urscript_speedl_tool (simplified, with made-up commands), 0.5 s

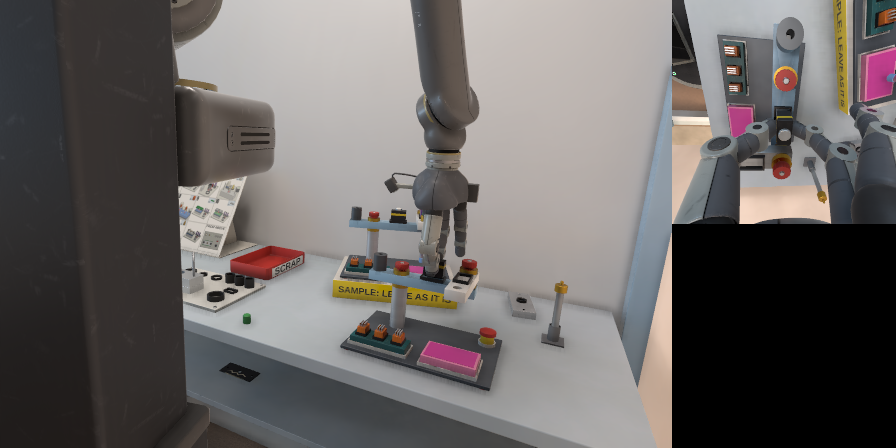R 195 228 755, 3 100 7, 44 -8 89, 13, tips 0 -20 175, 30 94 176, 0 17 178, -30 96 176. Base. Camera 385, 1 21 98, 100 -4 0

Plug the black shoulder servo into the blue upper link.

speedl(in_tool([0.001, -0.003, 0.022, 0.00, 0.00, 0.01]), a=5)
rq_move(254)
set_thumb([0.000, 0.000, 0.000])
set_index([0.000, 0.000, 0.000])
set_middle([0.000, 0.000, 0.000])
set_ring([0.000, 0.000, 0.000])
set_base([0.000, 0.000, 0.000])
